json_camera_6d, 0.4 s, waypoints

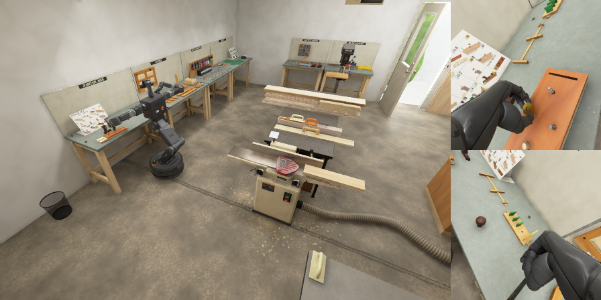R -1055 -829 3190, 1 81 59, -100 2 -2, 0, tips 21 44 80, 17 48 125, 6 44 75, -10 40 67, -22 38 60. L -1470 -272 2714, 1 81 59, 45 52 -72, 18, tips 15 -32 123, 24 -66 125, 6 -63 124, -10 -42 56, -22 -42 51. Base. Camera 2289, -1 -80 -59
{"right": {"position": [-1.055, -0.829, 3.190], "rotation": [0.026, 0.592, -0.806, -1.000, 0.022, -0.016], "gripper": 0.000, "thumb": [0.021, 0.044, 0.080], "index": [0.017, 0.048, 0.125], "middle": [0.006, 0.044, 0.075], "ring": [-0.010, 0.040, 0.067], "little": [-0.022, 0.038, 0.060]}, "left": {"position": [-1.470, -0.272, 2.714], "rotation": [0.894, -0.270, 0.357, 0.447, 0.524, -0.725], "gripper": 0.018, "thumb": [0.015, -0.032, 0.123], "index": [0.024, -0.066, 0.125], "middle": [0.006, -0.063, 0.124], "ring": [-0.010, -0.042, 0.056], "little": [-0.022, -0.042, 0.051]}, "base": [0.000, 0.000, 0.000]}

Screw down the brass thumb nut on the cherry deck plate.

{"right": {"position": [-1.055, -0.829, 3.191], "rotation": [0.026, 0.592, -0.806, -1.000, 0.022, -0.016], "gripper": 0.000, "thumb": [0.021, 0.044, 0.080], "index": [0.018, 0.049, 0.125], "middle": [0.006, 0.044, 0.075], "ring": [-0.010, 0.040, 0.067], "little": [-0.022, 0.038, 0.060]}, "left": {"position": [-1.469, -0.273, 2.715], "rotation": [0.965, 0.146, -0.217, -0.262, 0.574, -0.776], "gripper": 0.003, "thumb": [0.019, -0.057, 0.113], "index": [0.022, -0.052, 0.121], "middle": [0.005, -0.055, 0.121], "ring": [-0.010, -0.042, 0.056], "little": [-0.021, -0.041, 0.051]}, "base": [0.000, 0.000, 0.000]}
